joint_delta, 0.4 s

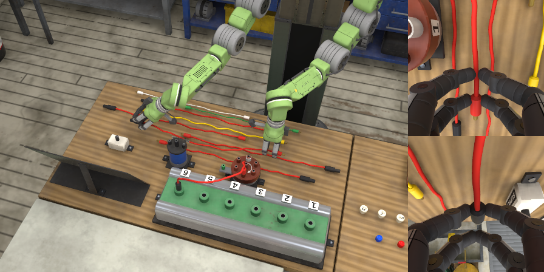R joints 19 6 46 39 -14 -93 14, 536 -529 901, 0 -69 -72, 100 -1 1, 12, tips 18 -12 146, 18 16 146, -18 4 146, -18 -6 145. L joints -26 8 46 47 40 -121 66, 534 -18 891, 6 0 -100, -100 2 -6, 1, tips 19 9 145, 18 -8 145, -18 -11 146, -18 13 146. Torso joints 770. Base. Camera 1533 69 2252, -58 -20 -79, -29 96 -2

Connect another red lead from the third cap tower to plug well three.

R466372669586688300598488t500532479i501454468m500457463r500541466 L570412555608583481497499t500473483i500539472m500542470r500458471 B500500500
